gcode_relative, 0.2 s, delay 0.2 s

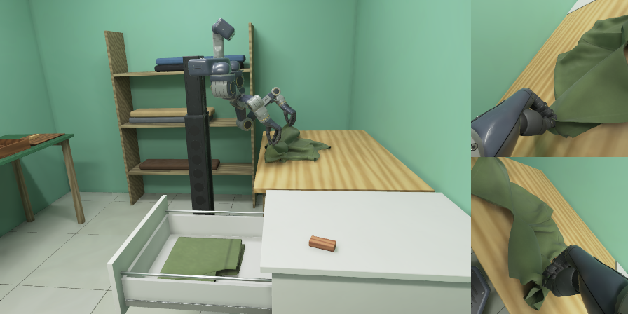R 325 -159 305, -8 -4 -100, 92 37 -9, 0, tips 15 39 125, 21 52 126, 3 51 126, -12 47 122, -28 49 109. L 434 343 296, 1 0 -100, -88 47 0, 0, tips 13 -44 125, 22 -52 126, 4 -53 127, -12 -47 122, -28 -49 109. Base. Camera 350 -1801 747, -13 94 -30, 99 12 -4

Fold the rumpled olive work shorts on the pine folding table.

T1 G91 G1 X0.1 Y0.7 Z-0.6
